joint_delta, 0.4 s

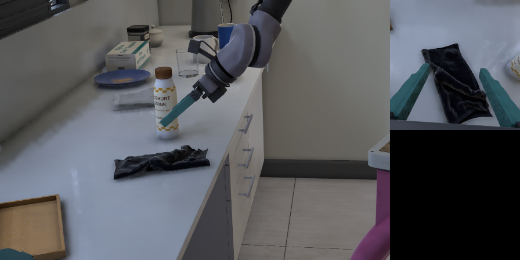R joints 34 62 53 122 34 -45 126, 853 39 945, 71 28 -65, 37 -93 0, 80. Camera -45 1128 1394, 57 -75 -33, -80 -59 -6

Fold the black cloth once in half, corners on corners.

R559559474500442489506446
